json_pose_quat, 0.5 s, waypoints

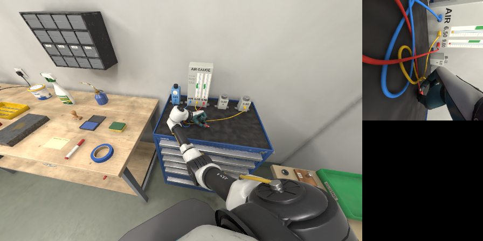R 484 -416 12, -57 -51 -65, 63 -77 5, 2, tips 14 35 124, 16 58 126, 6 45 65, -10 41 57, -22 41 52. Base. Camera 67 -39 574, 64 -32 -70, -44 -90 0
{"arm": {"position": [0.484, -0.416, 0.012], "rotation": [0.163, 0.858, 0.296, -0.386], "gripper": 0.002, "thumb": [0.014, 0.035, 0.124], "index": [0.016, 0.058, 0.126], "middle": [0.006, 0.045, 0.065], "ring": [-0.010, 0.041, 0.057], "little": [-0.022, 0.041, 0.052]}, "base": [0.000, 0.000, 0.000]}

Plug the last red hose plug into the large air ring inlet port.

{"arm": {"position": [0.484, -0.421, 0.037], "rotation": [0.171, 0.848, 0.324, -0.382], "gripper": 0.000, "thumb": [0.015, 0.042, 0.122], "index": [0.017, 0.050, 0.123], "middle": [0.006, 0.046, 0.063], "ring": [-0.011, 0.043, 0.056], "little": [-0.021, 0.041, 0.051]}}
